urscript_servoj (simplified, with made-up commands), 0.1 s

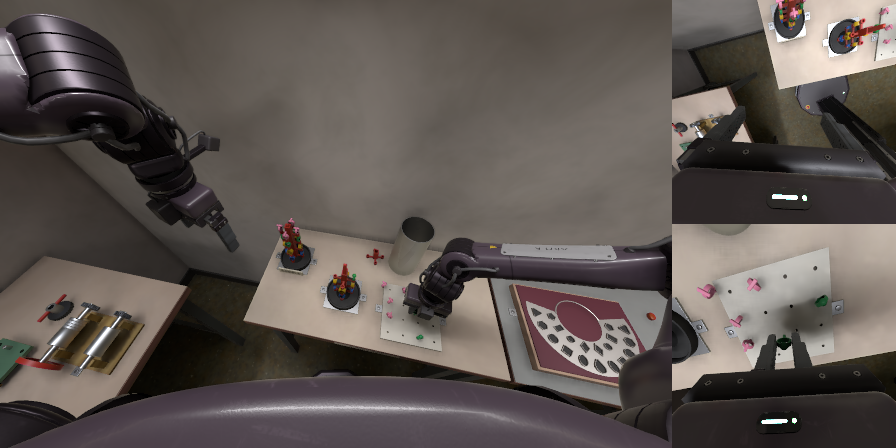R joints 80 58 -121 115 -54 -21 -17, 337 -246 70, 0 1 -100, -36 -93 -1, 21. L joints 152 49 -136 124 -75 34 124, 393 239 405, 0 0 -100, -50 -87 0, 110. Torso joints 851. Base. Camera 129 -3 756, 62 -1 -78, -2 -100 0
right: servoj([1.3947, 1.0102, -2.1124, 2.0008, -0.9505, -0.3594, -0.3011])
right: rq_move(206)
left: servoj([2.6616, 0.8537, -2.3765, 2.1692, -1.3053, 0.5850, 2.1607])
left: rq_move(0)
set_torso([0.851])
set_base([0.000, 0.000, 0.0000])

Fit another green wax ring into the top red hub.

right: servoj([1.4520, 0.8767, -2.0674, 1.9675, -1.0446, -0.2948, -0.1868])
left: servoj([2.6574, 0.8542, -2.3783, 2.1695, -1.3020, 0.5803, 2.1615])
set_torso([0.852])
set_base([0.000, 0.000, 0.0001])
